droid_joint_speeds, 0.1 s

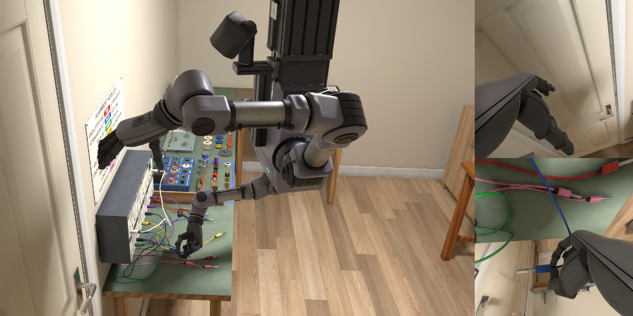R joints -22 6 108 58 -65 136, 356 -134 937, 71 70 -5, -33 27 -90, 0, tips 14 37 108, 21 52 110, 5 45 62, -12 43 56, -28 41 51. L joints 0 138 86 -22 50 164, 502 367 1620, 13 -18 -98, -98 15 -16, 96, tips 15 12 123, 26 -105 124, 5 -106 125, -16 -106 122, -40 -102 103. Torso joints 655. Base. Camera 510 1280 2103, -23 -86 -47, -97 23 4

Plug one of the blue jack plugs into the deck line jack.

[0.63, -0.04, -0.51, -0.13, -0.13, 0.33, 1.00, 0.000, 0.000, 0.000, 0.000, 0.000, 0.000, 0.000, 0.000, 0.000, 0.000, 0.000, 0.000, 0.000, 0.000, 0.000, 0.00, 0.00, 0.00, 0.00, 0.00, 0.00, 0.00, 0.000, 0.000, 0.000, 0.000, 0.000, 0.000, 0.000, 0.000, 0.000, 0.000, 0.000, 0.000, 0.000, 0.000, 0.000, 0.000, 0.000, 0.000, 0.00]
